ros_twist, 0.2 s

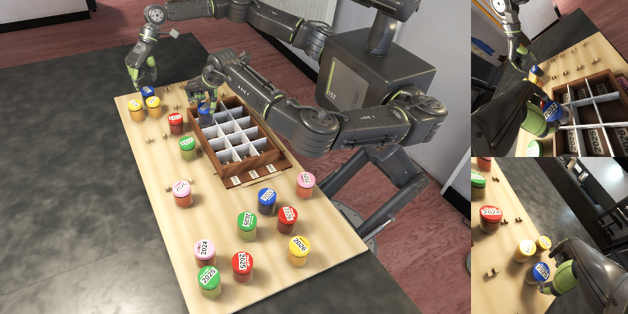R 615 -407 107, 0 0 -100, 86 51 0, 37, tips 15 11 125, 15 82 125, 6 44 74, -10 40 66, -21 39 59. L 481 -174 125, 1 0 -100, -35 94 0, 25, tips 16 -19 125, 15 -74 125, 6 -45 63, -10 -43 56, -22 -42 51. Base. Camera 741 654 759, -29 -65 -70, -92 40 0

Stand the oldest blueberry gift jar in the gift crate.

right_twist: {linear: {x: 0.000, y: 0.000, z: 0.000}, angular: {x: 0.00, y: 0.00, z: 0.00}}
right_gripper: {position: 0.039}
right_thumb: {thumb_x: 0.000, thumb_y: -0.018, thumb_z: 0.000}
right_index: {index_x: 0.000, index_y: 0.030, index_z: 0.001}
right_middle: {middle_x: -0.002, middle_y: 0.005, middle_z: 0.004}
right_ring: {ring_x: 0.001, ring_y: -0.005, ring_z: 0.005}
right_little: {little_x: 0.000, little_y: 0.000, little_z: 0.000}
left_twist: {linear: {x: -0.005, y: -0.002, z: -0.045}, angular: {x: 0.00, y: 0.00, z: 0.00}}
left_gripper: {position: 0.010}
left_thumb: {thumb_x: 0.000, thumb_y: 0.000, thumb_z: 0.000}
left_index: {index_x: 0.000, index_y: 0.000, index_z: 0.000}
left_middle: {middle_x: 0.000, middle_y: 0.000, middle_z: 0.000}
left_ring: {ring_x: 0.000, ring_y: 0.000, ring_z: 0.000}
left_little: {little_x: 0.000, little_y: 0.000, little_z: 0.000}
cmd_vel: {linear: {x: 0.000, y: 0.000}, angular: {z: 0.00}}
